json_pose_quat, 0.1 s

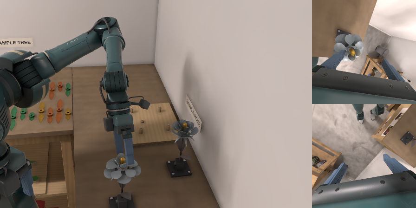R 387 -152 1242, 0 0 -100, 0 100 0, 110. L 447 194 1149, 35 -30 -89, 66 -59 46, 110. Base. Camera 825 -409 1800, -36 75 -55, 88 47 6
{"right": {"position": [0.387, -0.152, 1.242], "rotation": [0.001, 0.000, 1.000, 0.000], "gripper": 0.110}, "left": {"position": [0.447, 0.194, 1.149], "rotation": [0.214, 0.886, 0.399, 0.099], "gripper": 0.110}, "base": [0.000, 0.000, 0.000]}

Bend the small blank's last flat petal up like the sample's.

{"right": {"position": [0.387, -0.153, 1.241], "rotation": [0.000, 0.000, 1.000, 0.000]}, "left": {"position": [0.451, 0.191, 1.151], "rotation": [0.224, 0.884, 0.397, 0.103]}}
